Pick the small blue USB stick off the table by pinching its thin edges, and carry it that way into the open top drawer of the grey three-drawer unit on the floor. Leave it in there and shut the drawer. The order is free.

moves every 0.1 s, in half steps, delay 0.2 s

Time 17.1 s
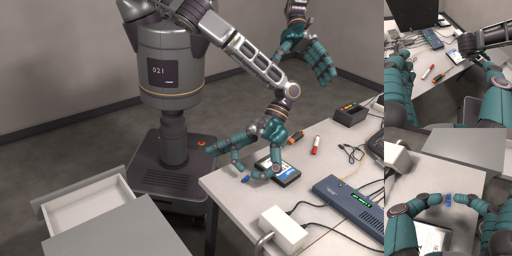C536 R553695450456570444421499561027t500471708i537664706m500526711r463664706e502572527 L613629532492548413401484500202t500620732i537383734m500383734r463383734e612480577

hold
hold
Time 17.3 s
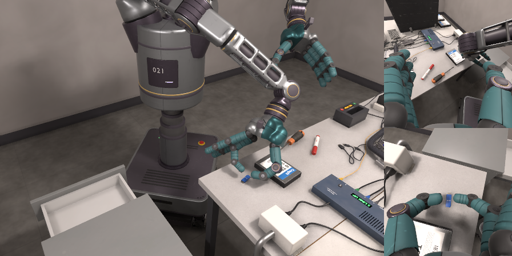C536 R553695450457571444421500561027t500471708i537664706m500526711r463664706e501571526 L613629532492548413401484500202t500620732i537383734m500383734r463383734e612481577

R498492502 L497494504
L497492506
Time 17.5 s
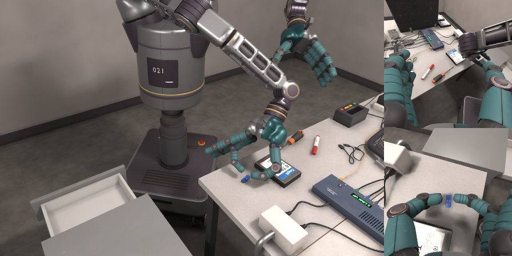C536 R553695450457571444421500561027t500471708i537664706m500526711r463664706e501571526 L613629532492548413401484500202t500620732i537383734m500383734r463383734e612481577

hold
hold
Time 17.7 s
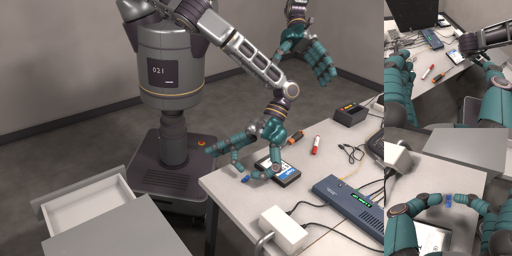C536 R553694450457571444421500561027t500471708i537664706m500526711r463664706e501570526 L613629532492548413401484500202t500620732i537383734m500383734r463383734e612480577

R497496504
hold
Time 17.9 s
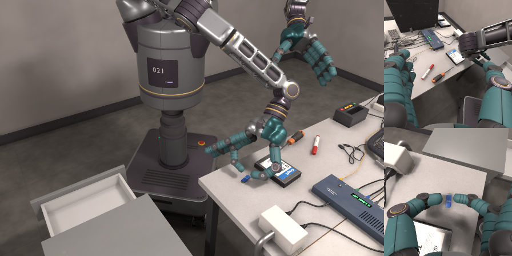C536 R552694450457571444421500561027t500471708i537664706m500526711r463664706e501570525 L613628532492548413401484500202t500620732i537383734m500383734r463383734e612480577

R497498504
R497500504
